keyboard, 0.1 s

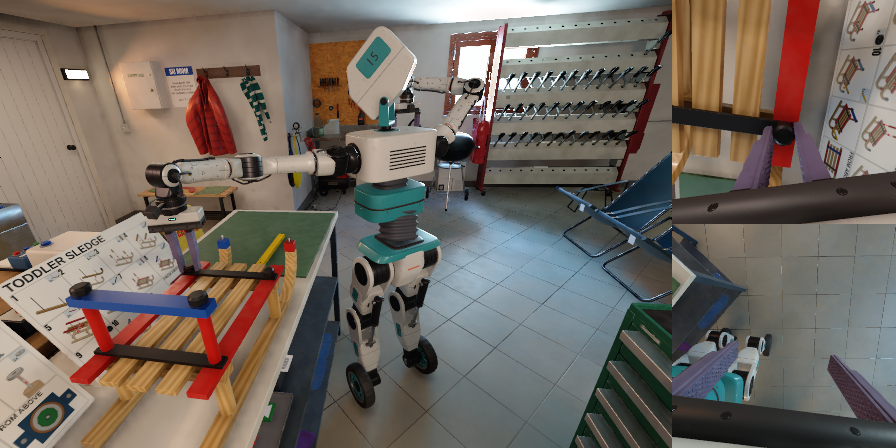R 343 236 1608, 0 100 0, 89 0 46, 128. L -424 430 730, 1 100 1, -99 1 -13, 29. Base. Camera 602, -2 40 92, 100 4 0

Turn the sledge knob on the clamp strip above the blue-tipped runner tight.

L> s1 e11 x8
